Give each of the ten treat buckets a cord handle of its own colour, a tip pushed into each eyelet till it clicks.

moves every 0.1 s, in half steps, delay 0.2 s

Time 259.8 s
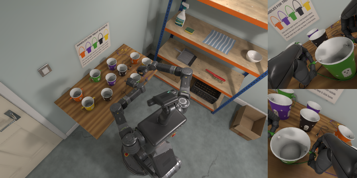C559 R539820487483597483425498566000t517535607i519554609m507545562r490543556l478542550e630754440 L514820459481592534569537438000t518464606i519446608m506455563r489457556l478458551e488780366

hold
hold
hold
hold
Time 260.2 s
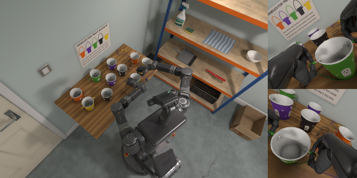C559 R538820487483597483424498565000t517535607i519554609m507545562r490543556l478542550e630754440 L514820459481592534569537439000t518464606i519446608m506455563r489457556l478458551e489779367

L500500500
L500500504
L502500504
L502498502
Rt502513493 L502498500
L502498500
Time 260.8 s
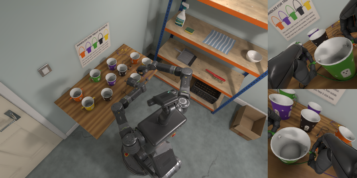C559 R538820487483597483424498565000t517535607i519554609m507545562r490543556l478542550e630754440 L514820460480592534569537438000t518464606i519446608m506455563r489457556l478458551e490779367

L504498500
hold
hold
L500496498
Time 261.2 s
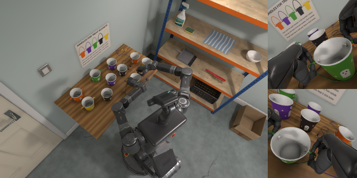C559 R539820487483597483424498565000t517535607i519554609m507545562r490543556l478542550e630754440 L515820461480592534569537439000t517464606i519446608m506455563r489457556l478458550e491779367

hold
Rt502517491i504483486 L500496498500498500500t502485492i503517488
R498496494500504500500 L502494498500496500500t503484491i504517487
R498496492i504482485 L504494500500496500500
R494496490500504500500 L506496502
R492496488i504482485 L508496504502498500500t502484491
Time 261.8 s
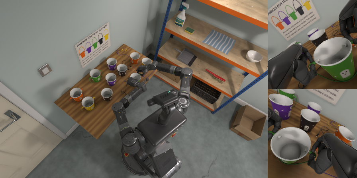C559 R539820487483597483425498566000t517535607i519554609m507545562r490543556l478542550e630753440 L515820461480592533570537440000t518463606i519446608m506455563r489457556l478458550e492779368

R490496486 L510496506
R488496486 L512496508
R488498484 L512496508
R490498486 L510496506
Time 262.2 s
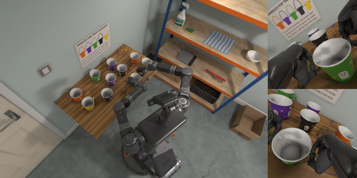C559 R538820486482597484426498567000t517536606i519554609m507545562r490543556l478542550e630753440 L515820462479592534571538441000t517463606i519446608m506455563r489457556l478458550e493779368

L510496504t503483489i504517488
L508496502
R494496492 L506496498
L504496498
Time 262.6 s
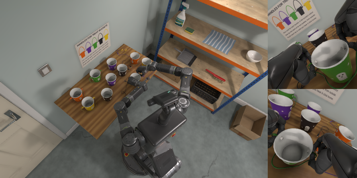C559 R537820485482597484426498568000t516536606i519554609m507545562r490543556l478542550e630753440 L516820463479592533571538441000t515463606i519445608m506455563r489457556l478458550e495779369

L504496498
R496498494
R496498494
hold
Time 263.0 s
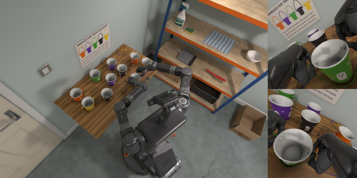C559 R537820485482597483426498567000t516536606i519554609m507545562r490543556l478542550e630753440 L516820462479592534571538441000t515463606i519445608m506455563r489457556l478458550e494779369

Rt504516493i504482484
hold
hold
hold
